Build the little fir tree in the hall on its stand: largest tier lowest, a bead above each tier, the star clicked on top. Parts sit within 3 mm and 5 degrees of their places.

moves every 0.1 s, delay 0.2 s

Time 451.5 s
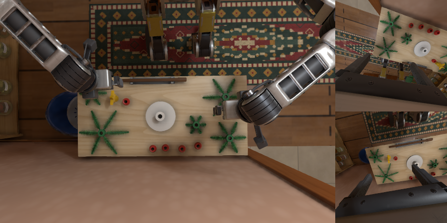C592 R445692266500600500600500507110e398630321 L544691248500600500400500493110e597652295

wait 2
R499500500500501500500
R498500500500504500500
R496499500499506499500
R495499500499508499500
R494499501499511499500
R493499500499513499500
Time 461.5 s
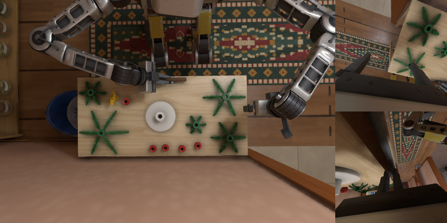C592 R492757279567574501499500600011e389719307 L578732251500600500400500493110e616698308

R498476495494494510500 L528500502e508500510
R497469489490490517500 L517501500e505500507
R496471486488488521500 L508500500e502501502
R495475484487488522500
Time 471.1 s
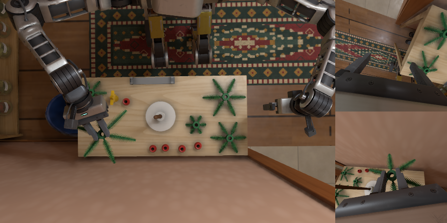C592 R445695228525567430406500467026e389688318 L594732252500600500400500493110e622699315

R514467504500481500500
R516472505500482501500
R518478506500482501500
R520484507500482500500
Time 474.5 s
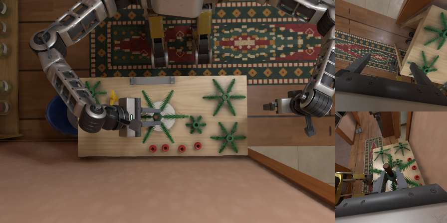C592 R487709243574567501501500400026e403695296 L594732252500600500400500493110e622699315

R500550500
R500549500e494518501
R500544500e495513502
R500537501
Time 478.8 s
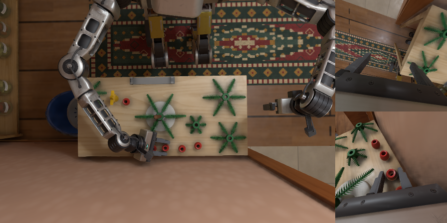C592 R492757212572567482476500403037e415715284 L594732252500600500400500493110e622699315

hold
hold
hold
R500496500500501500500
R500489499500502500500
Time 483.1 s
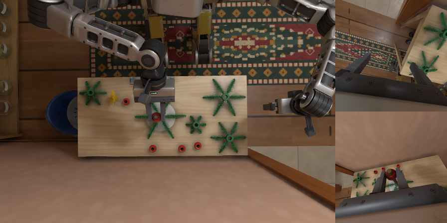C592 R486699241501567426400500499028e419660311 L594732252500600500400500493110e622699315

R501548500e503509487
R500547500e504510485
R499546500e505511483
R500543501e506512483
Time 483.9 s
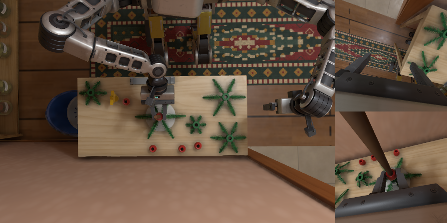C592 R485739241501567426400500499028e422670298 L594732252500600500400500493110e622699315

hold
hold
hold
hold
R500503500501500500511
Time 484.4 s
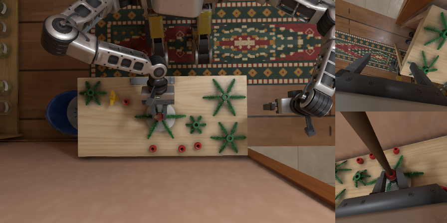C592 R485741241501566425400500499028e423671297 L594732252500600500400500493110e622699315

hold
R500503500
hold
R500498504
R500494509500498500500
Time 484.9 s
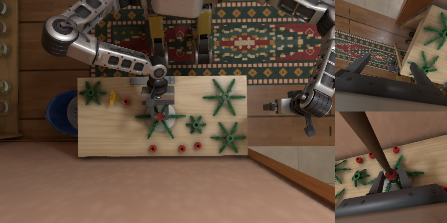C592 R485742241501567426400500499039e423671297 L594732252500600500400500493110e622699315

R505489519500495500500
R512483529500492500500
R523481533500489500500e502485513
R535482531500487500500e514483508
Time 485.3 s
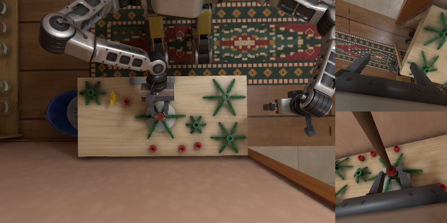C592 R487738247505567426400500493039e421668301 L594732252500600500400500493110e622699315

R545486526500487500500e525486501
R550492520500487500500e532490495
R553500513500488500500e537496489
R553508506500489500500e541502484
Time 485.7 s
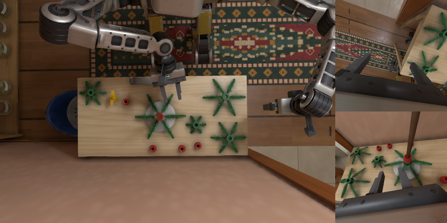C592 R500732259517567428403500477039e426663303 L594732252500600500400500493110e622699315

R553514501500490500500e543507483
R552516498500491499500e543510483
R550516497500491499500e540513485
R548516497500491500500e537515488
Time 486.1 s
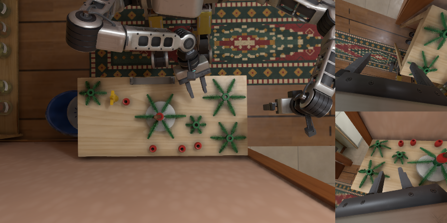C592 R524734263528567431408499461039e445663297 L594732252500600500400500493110e622699315

R539513498500493500500e530514492
R526509498500496499500e520510495
R514504498500498499500
R505502499
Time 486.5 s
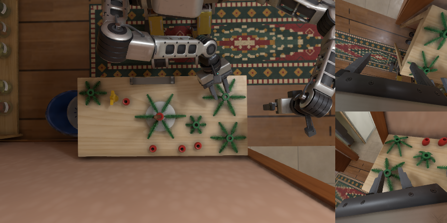C592 R544741262537567436413500450039e461669292 L594732252500600500400500493110e622699315

R501501500500499500500
hold
R499500499
R499501499
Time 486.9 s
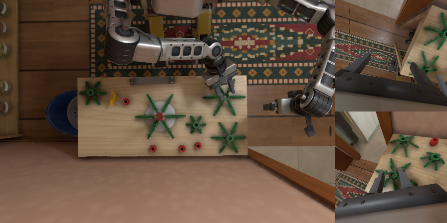C592 R548742262539567437415500448039e464671291 L594732252500600500400500493110e622699315

R500504499
R501508498500501500500
R502512496
R502513496500501500500
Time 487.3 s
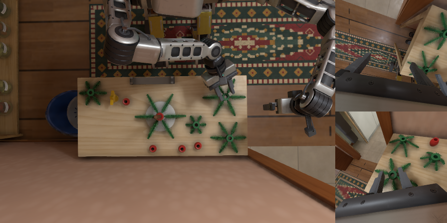C592 R548743262539567437415500448039e464671291 L594732252500600500400500493110e622699315

R502512497
R501509498
R500506499
hold
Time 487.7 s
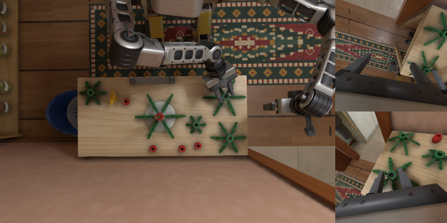C592 R549748260538567436414500449039e467674289 L594732252500600500400500493110e622699315

hold
R501500500500500500462
hold
hold
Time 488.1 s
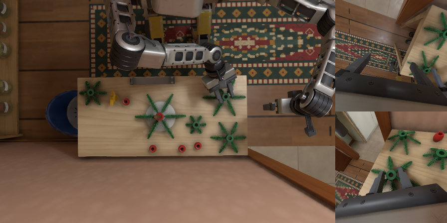C592 R549750260538567436414500449039e467675288 L594732252500600500400500493110e622699315

hold
R499500500
R499494500500501500500
R499486500500502500500e498490507
R494473498500503500500e492483511
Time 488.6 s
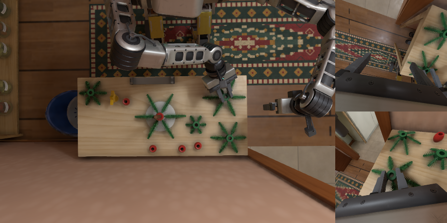C592 R549750260538567436414500449026e467675288 L594732252500600500400500493110e622699315

R487462496500505500500
R481457494500507500500
R477456493500508500500
R476455492500508500500
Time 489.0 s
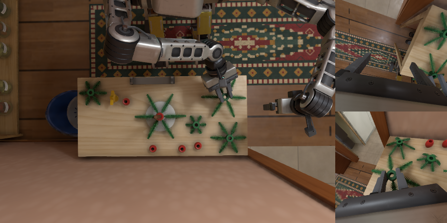C592 R546739259534567434411500454026e463669292 L594732252500600500400500493110e622699315

R476455492500508500500e479483516
R476455493500509500500
R476455493499509500500
R475456492500508501500
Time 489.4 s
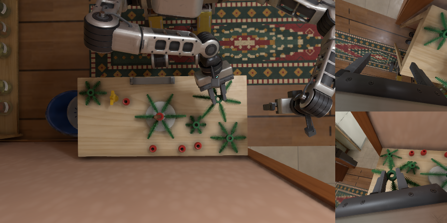C592 R536719256526567431406500465026e452662298 L594732252500600500400500493110e622699315

R475455492500508500500
R476455493500509500500
R476455493500509500500
R475456492499509500500
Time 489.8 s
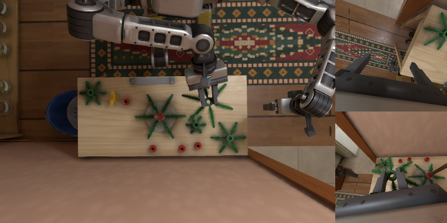C592 R523696252516567428402500479026e443656305 L594732252500600500400500493110e622699315

R471459491499509500500
R464467490500512500500e492493513
R457476488500515500500
R453487487500516501500
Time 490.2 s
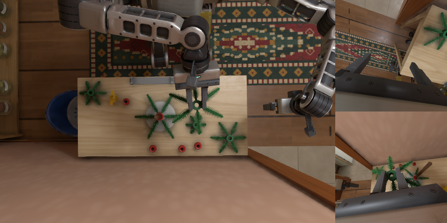C592 R513680249507567426400500491026e440654308 L594732252500600500400500493110e622699315

R452499487500517501500
R459513489499515500500
R471524492500511500500
R485524496
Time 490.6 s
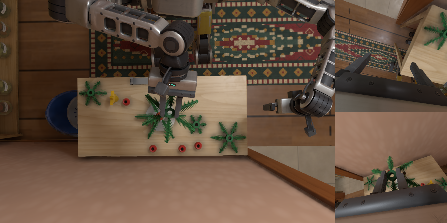C592 R493674244489567427401500515026e435653312 L594732252500600500400500493110e622699315

R495518499500502500500
R500509500
hold
hold
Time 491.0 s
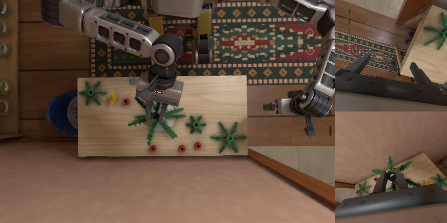C592 R485683241482567428403500525026e430656311 L594732252500600500400500493110e622699315

hold
R500500500
R500502500
R500504500
R500507500
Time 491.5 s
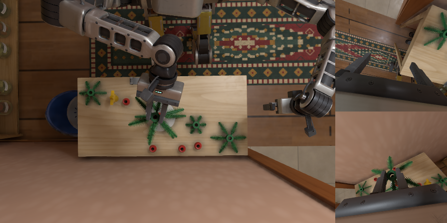C592 R485684241482567428403500525026e430656311 L594732252500600500400500493110e622699315

R500513500
R500520500
R500531500e497503497
R500540501
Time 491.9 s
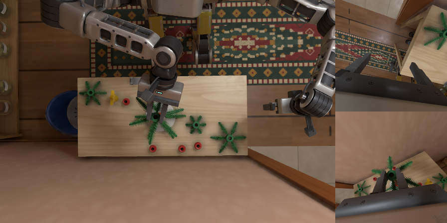C592 R485690241482567428403500525026e429657309 L594732252500600500400500493110e622699315

R500546501
R499549500
R499550500
R500549500e505510486
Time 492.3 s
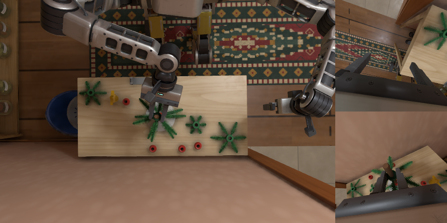C592 R485706241482567428403500525026e428659307 L594732252500600500400500493110e622699315

R500544500e507509487
R500537501e507509487
R500527501
R500516500
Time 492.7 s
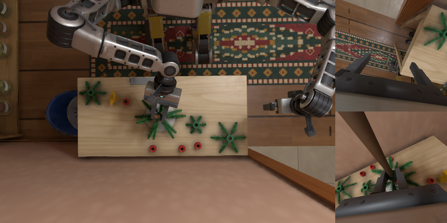C592 R485727241482567428403500525026e430664301 L594732252500600500400500493110e622699315

R500507500
hold
hold
R500502501501500500514
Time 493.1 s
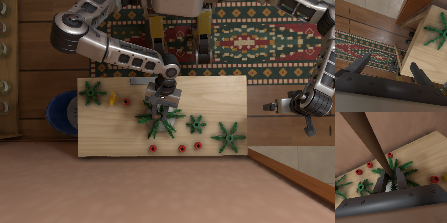C592 R485733241482566428403500525026e431666297 L594732252500600500400500493110e622699315

hold
hold
hold
R501497503
R502494508500502500500
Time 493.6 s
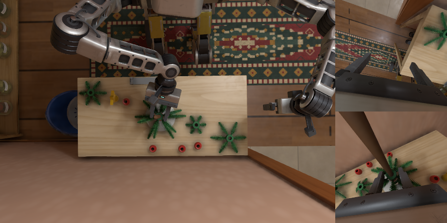C592 R485733242482567428403500525040e431666297 L594732252500600500400500493110e622699315

R509490514500505500500
R521485519500509500497
R532484512500513500500
R542489498500514501500
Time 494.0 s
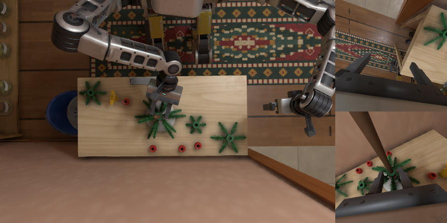C592 R488730246478567429405500530040e438663298 L594732252500600500400500493110e622699315

R541496482500514501500e559508491
R533500468500514500500e552516489
R520503458500513499500
R507507451499511500500
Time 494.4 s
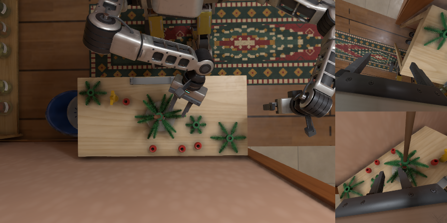C592 R505726243463567436413499550037e462666295 L594732252500600500400500493110e622699315

R499512449499509500500
R496516450499509500500
R495524458499508500500e517544482
R496535471499505500500e509545482
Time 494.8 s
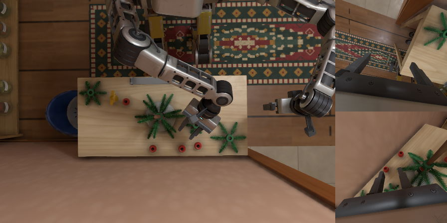C592 R508729225454567442422500563037e472676289 L594732252500600500400500493110e622699315

R496536483499503500500e505534488
R498526493e503519493
R499515498
R499506500500500500500
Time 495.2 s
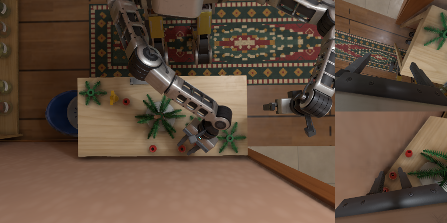C592 R507744212448567447429500570037e478695282 L594732252500600500400500493110e622699315

hold
hold
R499504499
R498509498
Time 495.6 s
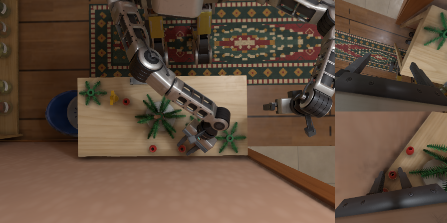C592 R507746212448567447429500570037e478696282 L594732252500600500400500493110e622699315

R497516496
R497521496e497518494
R497520496
R497515497
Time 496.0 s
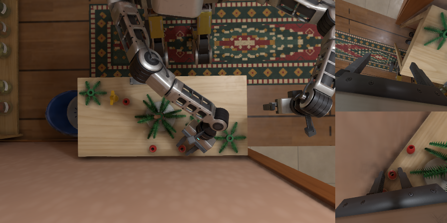C592 R506750211448567447429500570037e478698281 L594732252500600500400500493110e622699315

R498508498
R499505499
hold
hold
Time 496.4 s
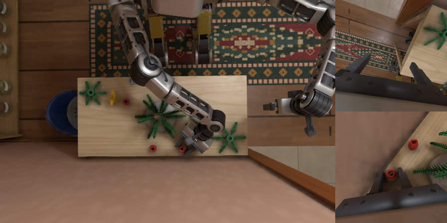C592 R505757210448567447429500570037e477703280 L594732252500600500400500493110e622699315

R501500500500500500463
hold
R500500500
hold
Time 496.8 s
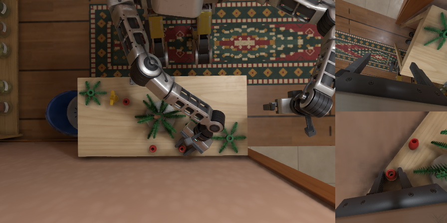C592 R505757210448567447429500570028e477703280 L594732252500600500400500493110e622699315

R500499500
R500493500
R500484501500499500500
R498471504500497500500
R496459506500496500500
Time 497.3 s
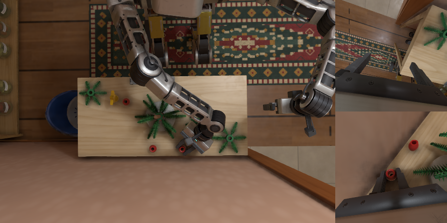C592 R505754210448567447428500569028e476701280 L594732252500600500400500493110e622699315

R494452509500495500500
R493450511500494500500
R492450512500494500500
R492450512500494500500
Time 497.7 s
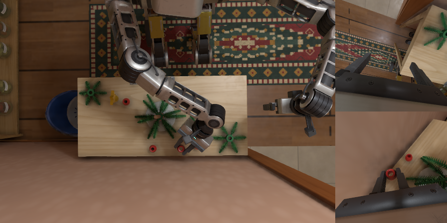C592 R503737213452567443424500564028e470691281 L594732252500600500400500493110e622699315

R492450512501494500500
R492450512501494500500
R492450512500494500500
R493450512500494501500
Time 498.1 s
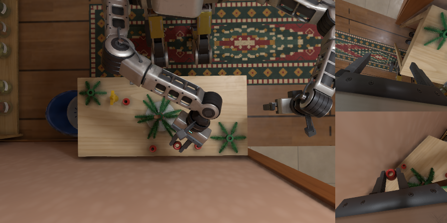C592 R499712219459567439417500556028e458675287 L594732252500600500400500493110e622699315

R492450512500494501500
R492451514500493500500
R486459521500491500500
R481470529500488500500e460483521
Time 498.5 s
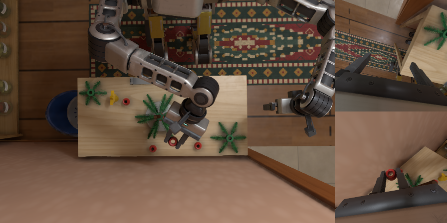C592 R496689225465567435412500547028e452666294 L594732252500600500400500493110e622699315

R478485534500486500500
R479498534500486500500
R486508523500491500500
R494512510501496500500
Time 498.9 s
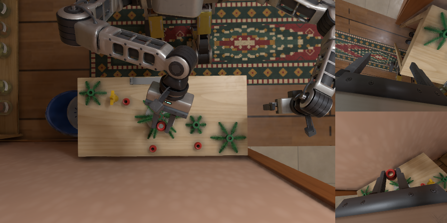C592 R488681237477566429405500531028e438661300 L594732252500600500400500493110e622699315

R500509502
R500504500
hold
hold
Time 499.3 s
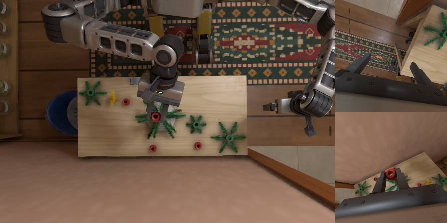C592 R485685241482567428403500525028e428663303 L594732252500600500400500493110e622699315

R499500499
R498500498
R498502498
R500504499
R500506500
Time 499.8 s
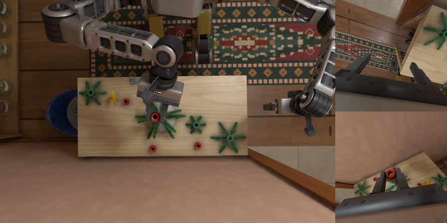C592 R485685241481567428403500525028e428663302 L594732252500600500400500493110e622699315

R500508500
R500512500
R500518500
R500528500
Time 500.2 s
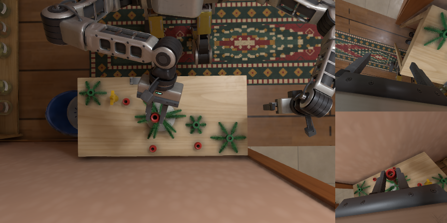C592 R485687241481567428403500525028e427664302 L594732252500600500400500493110e622699315

R500536500
R500542500e496510492
R500546500e497510491
R500547500e498513489
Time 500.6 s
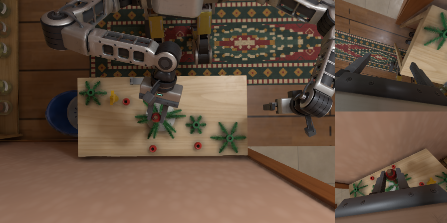C592 R485701241481567428403500525028e425668298 L594732252500600500400500493110e622699315

R500546500e500514488
R500540501
R500532501
R500523500
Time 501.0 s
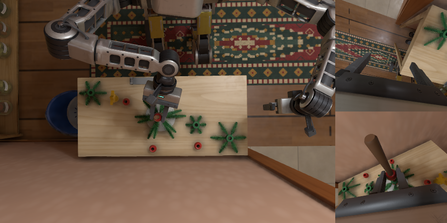C592 R485720241481567428403500525028e425672294 L594732252500600500400500493110e622699315

R500514500
R500506501
hold
R500503500
